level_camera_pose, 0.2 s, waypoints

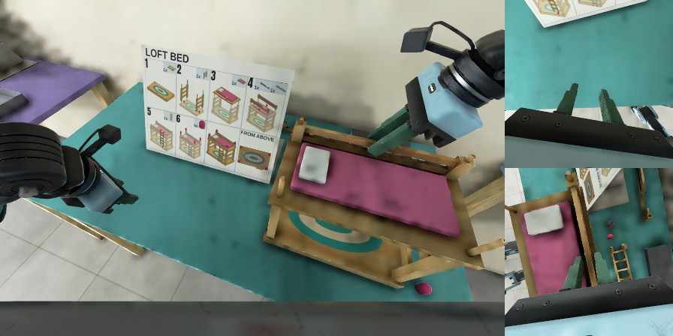R 219 259 252, -35 93 13, 33 -1 94, 22. L -281 388 228, -3 94 34, 75 24 -61, 40. Base. Head 0 53. Camera 503, 0 80 60, 100 0 0
R555565313465593513533499594022 L430597307497594534575524439040 B500500500 E500500

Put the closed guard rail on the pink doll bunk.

R555565313465593513533499594030
